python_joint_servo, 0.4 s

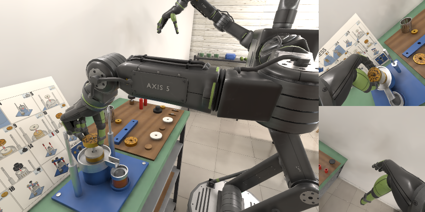R joints 118 43 -84 87 -96 89 -137, 547 -220 415, 0 0 -100, 100 0 0, 96, tips 15 -12 123, 21 106 124, 4 106 125, -13 107 122, -28 104 102. L joints 57 82 -55 82 91 -55 -7, 495 525 145, -1 -3 -100, -100 9 1, 43, tips 15 -16 124, 23 -74 125, 7 -74 125, -10 -42 56, -22 -42 51. Torso joints 455. Base. Camera 193 816 416, 32 -85 -41, -93 -37 4
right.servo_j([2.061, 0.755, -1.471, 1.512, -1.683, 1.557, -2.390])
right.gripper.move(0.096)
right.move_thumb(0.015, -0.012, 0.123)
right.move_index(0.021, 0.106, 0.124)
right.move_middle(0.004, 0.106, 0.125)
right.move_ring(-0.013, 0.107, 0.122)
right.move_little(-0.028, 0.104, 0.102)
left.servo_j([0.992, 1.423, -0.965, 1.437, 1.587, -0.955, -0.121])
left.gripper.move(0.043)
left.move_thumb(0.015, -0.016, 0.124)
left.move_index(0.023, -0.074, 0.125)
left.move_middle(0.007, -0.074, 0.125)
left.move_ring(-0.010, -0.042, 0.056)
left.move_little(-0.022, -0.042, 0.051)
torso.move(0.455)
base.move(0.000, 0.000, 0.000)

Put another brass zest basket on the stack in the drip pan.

left.servo_j([0.932, 1.413, -0.988, 1.425, 1.593, -0.873, -0.134])
left.gripper.move(0.028)
left.move_thumb(0.016, -0.030, 0.123)
left.move_index(0.023, -0.066, 0.124)
left.move_middle(0.006, -0.067, 0.123)
left.move_little(-0.021, -0.042, 0.051)
